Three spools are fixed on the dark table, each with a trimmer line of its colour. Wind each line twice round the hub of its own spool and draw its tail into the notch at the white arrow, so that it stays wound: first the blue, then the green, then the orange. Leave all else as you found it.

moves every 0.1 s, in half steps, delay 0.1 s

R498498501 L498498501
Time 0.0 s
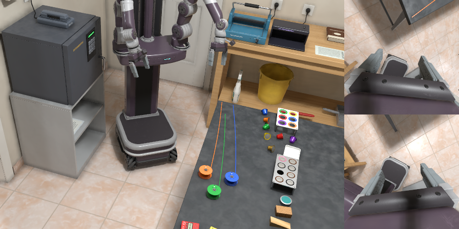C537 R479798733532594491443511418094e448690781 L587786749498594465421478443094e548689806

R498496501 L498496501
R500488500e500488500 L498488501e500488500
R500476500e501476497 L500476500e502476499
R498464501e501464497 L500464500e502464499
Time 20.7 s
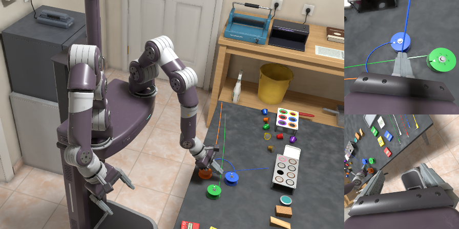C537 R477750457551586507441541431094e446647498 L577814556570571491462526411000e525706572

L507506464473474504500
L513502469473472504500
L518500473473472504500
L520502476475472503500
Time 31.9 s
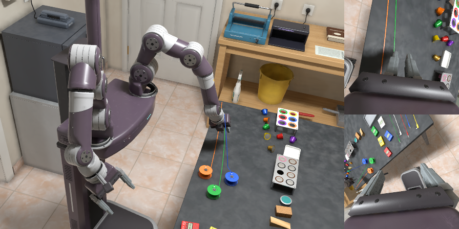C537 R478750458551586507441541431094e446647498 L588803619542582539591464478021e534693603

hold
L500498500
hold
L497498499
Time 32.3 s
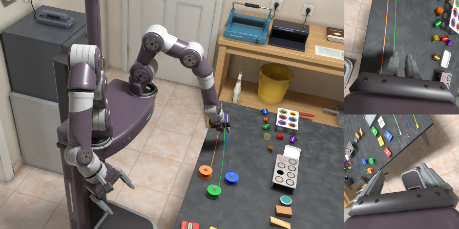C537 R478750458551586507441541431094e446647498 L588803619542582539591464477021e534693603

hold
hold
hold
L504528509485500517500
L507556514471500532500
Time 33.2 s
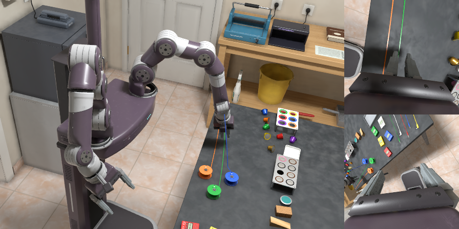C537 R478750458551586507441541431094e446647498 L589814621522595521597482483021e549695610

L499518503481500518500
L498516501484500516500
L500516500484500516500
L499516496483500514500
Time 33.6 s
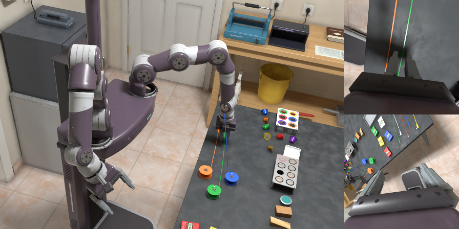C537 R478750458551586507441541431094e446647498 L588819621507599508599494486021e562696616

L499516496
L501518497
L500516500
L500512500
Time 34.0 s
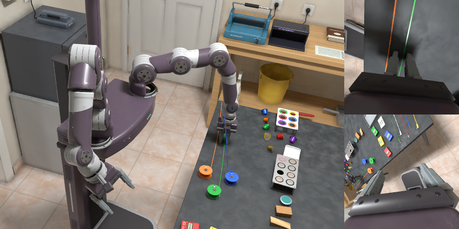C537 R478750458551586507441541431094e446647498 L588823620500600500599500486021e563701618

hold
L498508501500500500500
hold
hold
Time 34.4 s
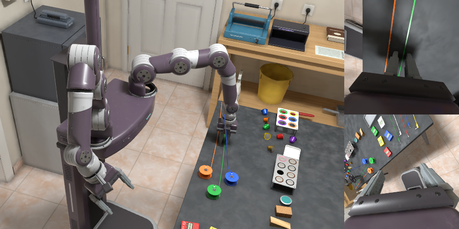C537 R477750458551586507441541431094e446647498 L589824620500600500599500486021e563702619

L498508501500500500479
hold
hold
L501500502500500500515
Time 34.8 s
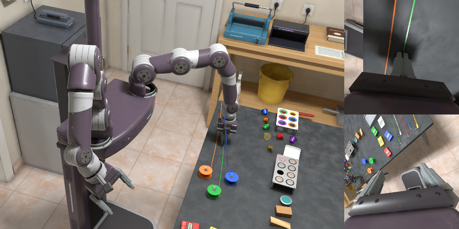C537 R477750458551586507441541431094e446647498 L588824620500600500599500486001e563701619

hold
hold
hold
hold
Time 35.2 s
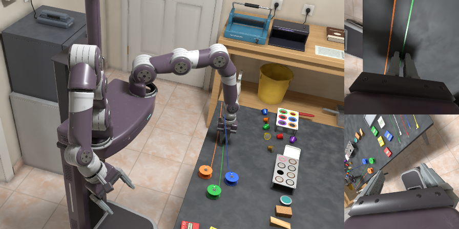C537 R478750458551586507441541431094e446647498 L588824620499600500599501486016e563701619

L500502500499500498484
L500498500501500497500
L498476497509502496500
L490446492518504495500
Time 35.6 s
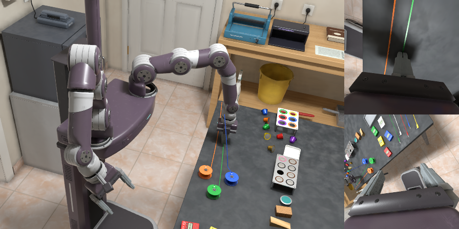C537 R477750458551586507441541431094e446647498 L589824620500600500599500486001e563701619

L480428489521506492500
L473424489523508491500
L468422488525508490500
L462422487526506489500
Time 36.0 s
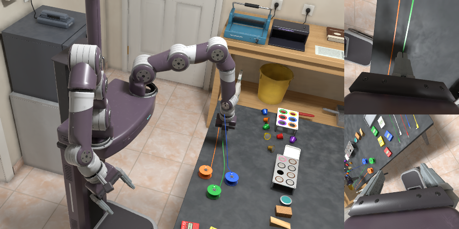C537 R478750458551586507441541431094e446647498 L585811619506599514598497481001e559689611

L451424485524506488500
L438428484523506487500
L424440482523508487500
L413456480523512487500
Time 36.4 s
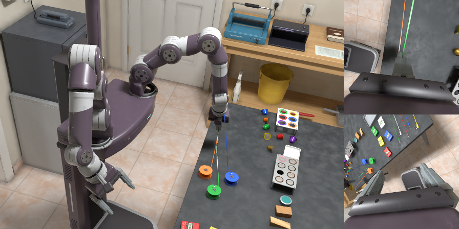C537 R478750458551586507441541431094e446647498 L576796616515594530597492476001e548674602

L405472478520518486500
L402484475518522487500
L403490470514524493500
L402496464512526496500e441508422
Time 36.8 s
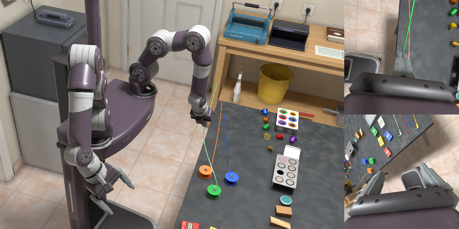C537 R477750457551586507441541431094e446647498 L557789611529587540592486463000e534670590

L407500457511526502500e438510414
Re501500497 L410506451514526510500e433512407
Re500502500 L413510441515524519500e431514404
Re500504500 L422512440519520524500e440512413
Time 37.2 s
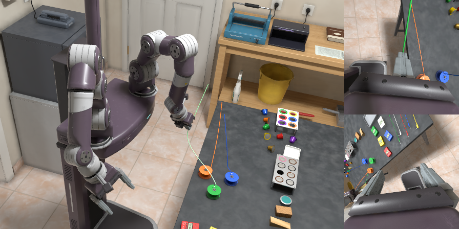C537 R477750457551586507441541431094e446647498 L538788602537583542583491445000e521672572

L451510461513510518500
L481506486
hold
hold
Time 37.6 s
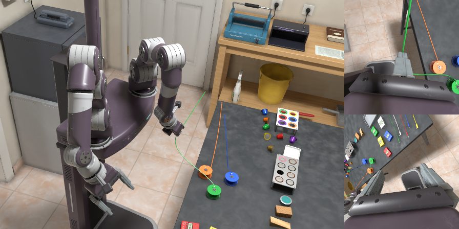C537 R477750457551586507441541431094e446647498 L528790593532582547578504438000e512674560

hold
hold
L478518464503508508500
L458538429507516514500
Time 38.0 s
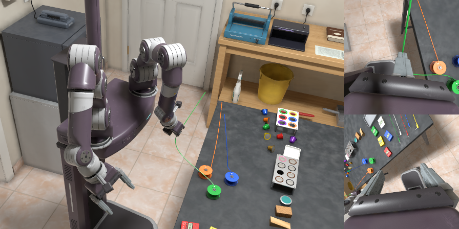C537 R477750457551586507441541431094e446647498 L528790593532583546579505438000e512674560

L453548408508518512500
L463548404503514505500
L473540397496510498500
L479528393493506493500
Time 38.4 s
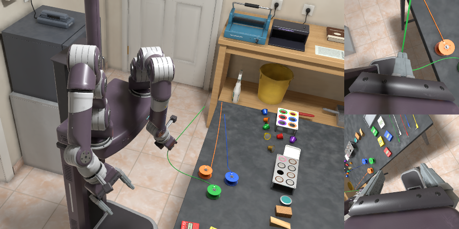C537 R477750457551586507441541431094e446647498 L520799576531582547571513431000e501682548

L487518390490506490500
L496514386489504488500
L511512386492502488500
L525510388493502490500
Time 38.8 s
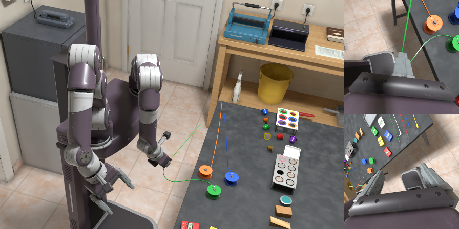C537 R477750457551586507441541431094e446647498 L517804553539582542569504428000e493688542

L542510395492500488500
L556510402490496485500
L568512416485490481500
L575512429480486478500
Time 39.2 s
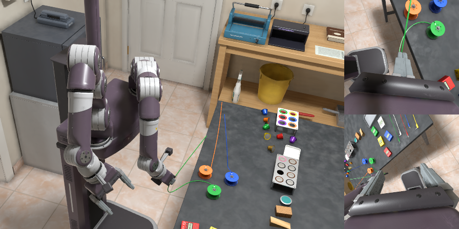C537 R477750457551586507441541431094e446647498 L525806531545580539570495428000e494698538

L582514446476484475500
L586516460473482475500
L588522476471482476500
L586526491472482478500
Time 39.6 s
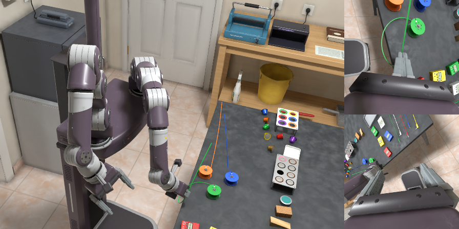C537 R477750457551586507441541431094e446647498 L541810518553578533575474440000e501707537

L593528504474480479500
L597526513475478481500
L599518519477480482500
L597510528483482483500
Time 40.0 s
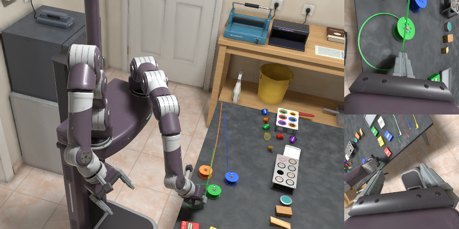C537 R477750457551586507441541431094e446647498 L560816518559575528578454457000e511715538

L588500536493486486500
L576494547500488490500
L559488561507492495500
L541486574512494499500
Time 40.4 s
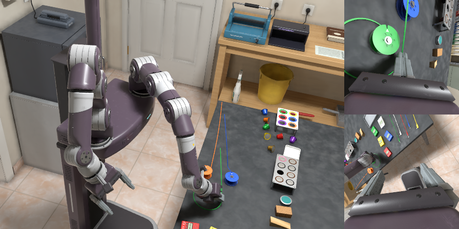C537 R477750457551586507441541431094e446647498 L578817524563572531578445469000e522720543

L518484582514498503500
L496484586516502506500
L478482576520510511500
L470484565525516515500
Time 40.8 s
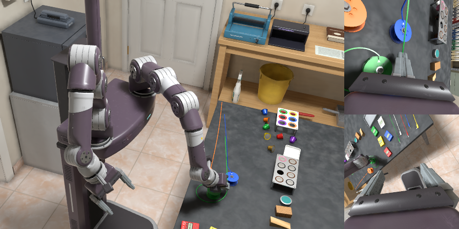C537 R478750457551586507441541431094e446647498 L582814540561570538579450465000e528714547

L469486550526520516500
L474488543524522517500
L483492553524524520500
L496494571522524521500
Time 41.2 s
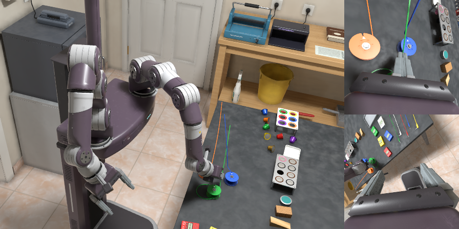C537 R477750457551586507441541431094e446647498 L577811550559570541577466447000e528707548

L506494589519524521500
Re500502500 L506492600518524522500e546466541
L500488605516524523500
L487482601513522525500
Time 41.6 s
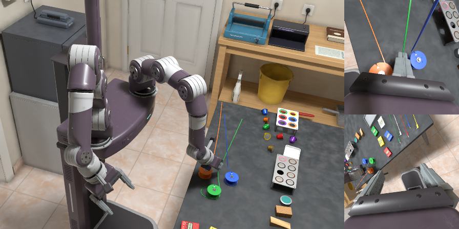C537 R477750457551586507441541431094e446647498 L577810567555573540570486430000e534701555

L457470571509518523500
L424462538508514521500
L402470500507510517500
L400486475506506513500
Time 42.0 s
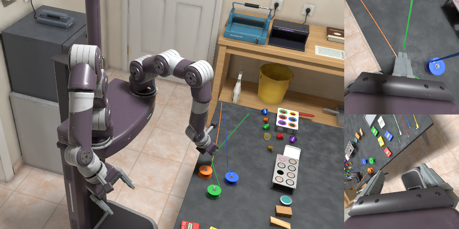C537 R478750457551586507441541431094e446647498 L569805582548579538559502420000e537690563

L434496478504502509500
hold
L497502502501498502500
hold
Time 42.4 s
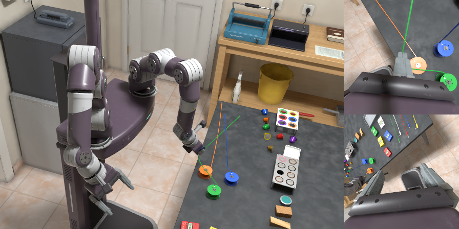C537 R477750457551586507441541431094e446647498 L555803578544581538557508418000e528687557

hold
hold
L461506476503504505500
L427516451505510511500
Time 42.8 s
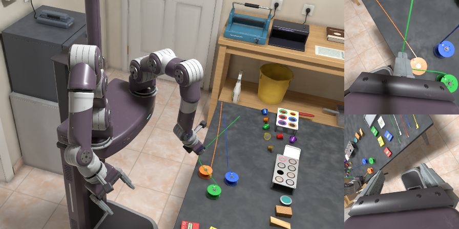C537 R477750457551586507441541431094e446647498 L556803578544581539557508418000e528687557

L416526434504510509500
L424534426503506505500
L437534417501504502500
L448530412
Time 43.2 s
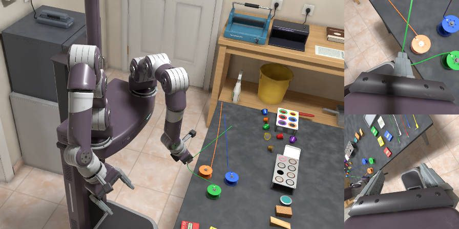C537 R477750457551586507441541431094e446647498 L541808565543581539552514416000e514692546

L462516403494502499500
L473504395494502495500
L491498392493502493500
L506496393492502491500
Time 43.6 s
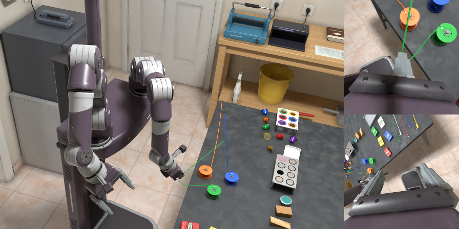C537 R477750457551586507441541431094e446647498 L533812545545581537551511415000e502698539

L530498396489502488500
L553500405485502486500
L577506425480498482500
L595510444474494479500
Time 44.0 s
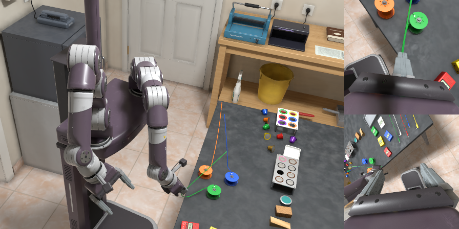C537 R477750457551586507441541431094e446647498 L538812523552579532551501414000e501705537

L605516469471492479500
L608516491473492482500
L603516516477490484500
L595514532478490486500
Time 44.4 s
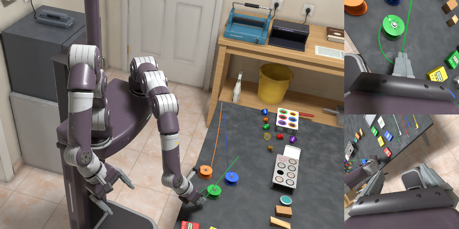C537 R477750457551586507441541431094e446647499 L558815516561576523555480419000e510713538

L588508539483490490500
L580502542489492495500
L569498550497498499500
L557496561504502499500
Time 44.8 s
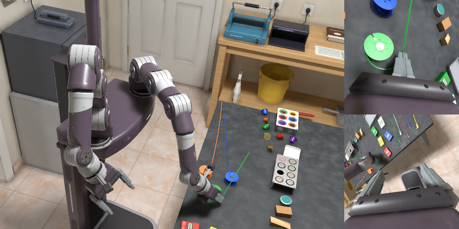C537 R477750457551586507441541431094e446647498 L577818522564574519559468426000e522716543

L539494570508508502500
L522490577514516503500
L500490573517524503500
L484490565518528505500
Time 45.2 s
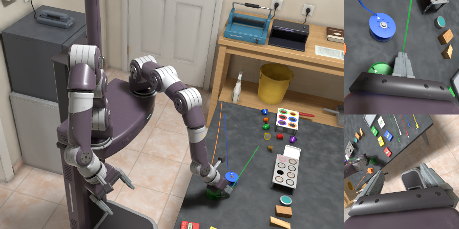C537 R477750457551586507441541431094e446647498 L585817535564574519554474420000e530711549

L472492558519530506500
Re500502500 L468494552521530505500e505478504
L466496553519528504500
L462494553517524503500
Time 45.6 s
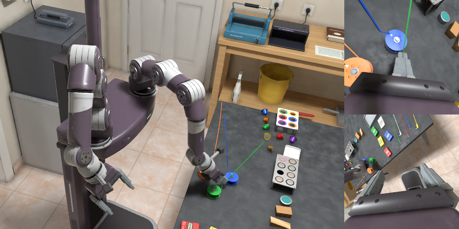C537 R477750457551586507441541431094e446647498 L581815547565575515536487408000e532705552

L445486533507510500500
L431478509496496498500
L431474485489486498500
L447472469489484498500
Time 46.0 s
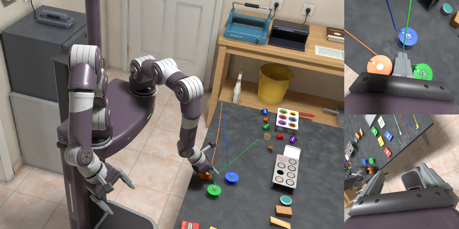C537 R478750457551586507441541431094e446647499 L570813553566574512528491404000e528701550

L478470462490484500500
L508468458490486500500
L534474464493492500500
L547482470
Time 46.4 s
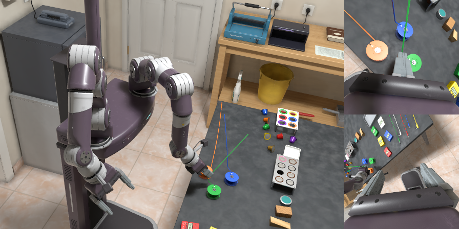C537 R477750457551586507441541431094e446647499 L565807546566574514538483409000e521696547

L542492469
L525498463
L511506456
L502510454
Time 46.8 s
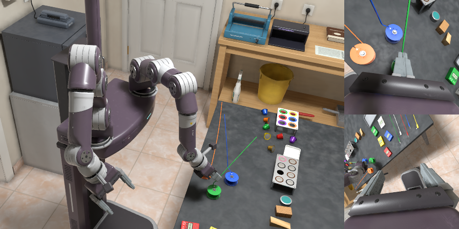C537 R478750457551586507441541431094e446647498 L572805539565575514540483410000e524696548

L500504466
hold
hold
hold
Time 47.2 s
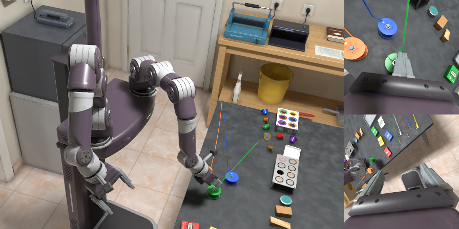C537 R477750457551586507441541431094e446647498 L573808533565575515540484410000e522700546

L490486517
L482480537496500498521
L484486533
L493494517
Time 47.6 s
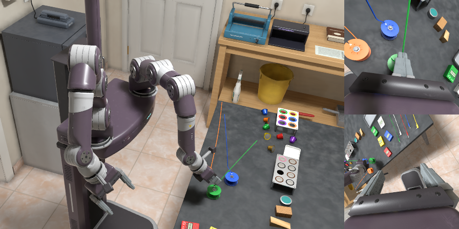C537 R477750457551586507441541431094e446647498 L571805536566574514539482410006e522697547

hold
hold
hold
L494494502
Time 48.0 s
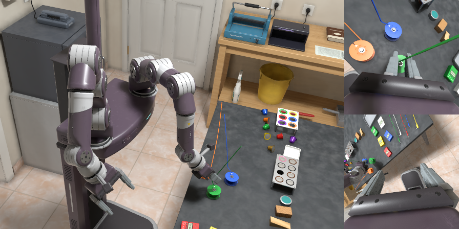C537 R477750457551586507441541431094e446647498 L570805538566574514539482410021e522696547

L466468500498494501500
L436438498497488502500
L415424500496482501500
L410424507498478501500
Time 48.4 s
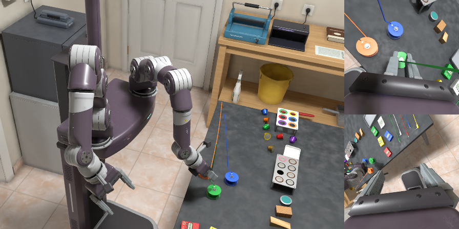C537 R478750457551586507441541431094e446647498 L564799538565575515543481412021e517689547

L410434521497474502500
L414444538495470503500
L432466567495464503500
L455490592495462503500
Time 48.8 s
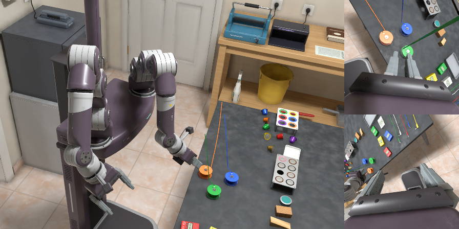C537 R477750457551586507441541431094e446647498 L546785541561576523557478421021e503676550

L484512606497466502500
L507524612498470504500
L521530612498474504500
L530532610497476502500
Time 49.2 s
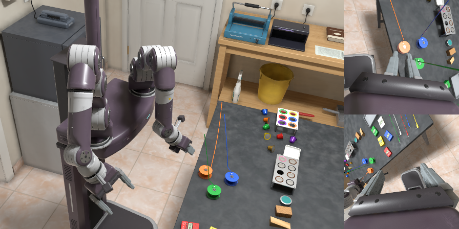C537 R477750457551586507441541431094e446647499 L541786561553578534575477438021e506673554

L538530607498480501500
Re500502500 L541528605498482501500e586524533
L545526603497484499500
L546524602497486499500
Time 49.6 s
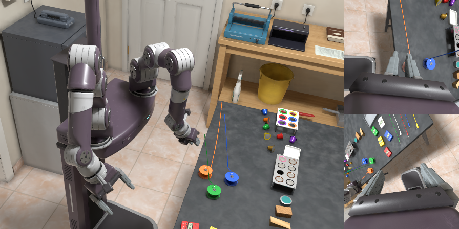C537 R477750457551586507441541431094e446648498 L549792583546579540584477450021e522677560

L549522602497486499500
L552520603497486499500
L553518602499488498500
L555516603499488498500
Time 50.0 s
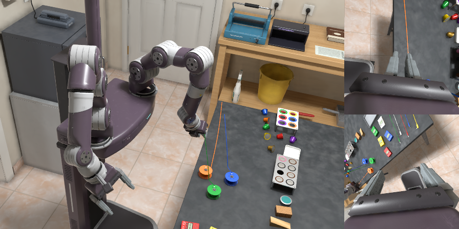C537 R477750457551586507441541431094e446648498 L559798604540581543589477460021e540682575

L553514602500488500500
L555510601500490500500
L557508599499490498500
L558506601499490498500
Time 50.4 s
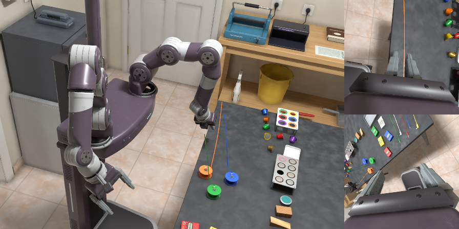C537 R478750457551586507441541431094e446648498 L570801624536581545592477467021e552685597

L558504601500490500500
L555502593500490500500
L534500559
L513498525
